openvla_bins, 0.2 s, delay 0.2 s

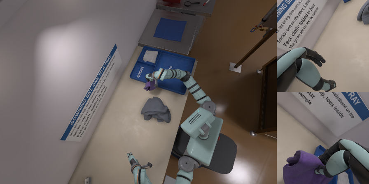R 90 -92 1101, 9 38 92, -84 -47 28, 5, tips 8 23 105, 18 39 105, 3 42 107. L -30 468 930, 9 38 92, 70 64 -33, 49, tips 12 -9 104, 18 -70 105, 4 -70 105. Base. Camera 1213, -10 -38 -92

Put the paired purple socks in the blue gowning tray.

128 128 128 128 128 128 0 128 128 128 128 128 128 128 128 128 128 128 128 128 128 128 156 128 128 128 128 128 128 128 128 128 128 121 130
